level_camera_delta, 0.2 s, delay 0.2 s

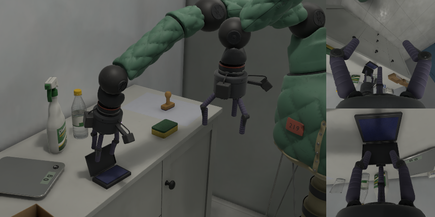R -170 632 1056, -19 97 13, -19 10 -98, 51. L 175 500 980, 0 100 0, 54 0 -84, 102. Camera 708, 1 42 91, 100 -2 0

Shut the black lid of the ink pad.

R498511502499500502469 L500500500500500500500
